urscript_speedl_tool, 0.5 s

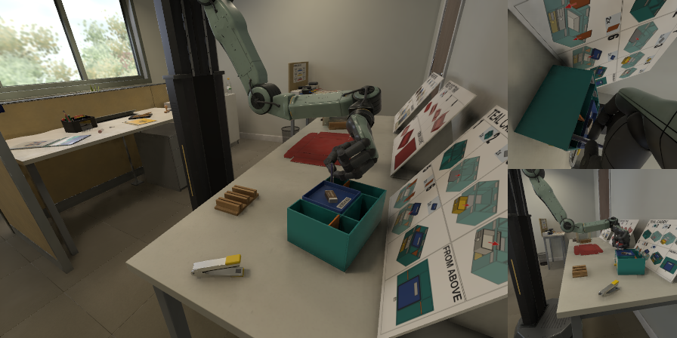R 174 259 511, -81 53 -23, 27 0 -96, 0, tips 23 43 129, 25 64 131, 8 53 80, -14 50 71. Base. Camera 1154, -3 41 91, 100 7 0

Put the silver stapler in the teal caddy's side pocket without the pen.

speedl(in_tool([0.000, 0.000, 0.000, 0.00, 0.00, 0.00]), a=5)
rq_move(230)
set_thumb([0.000, -0.017, 0.000])
set_index([-0.003, 0.023, -0.002])
set_middle([0.000, 0.000, 0.016])
set_ring([0.000, -0.002, 0.012])
set_base([0.000, 0.000, 0.000])
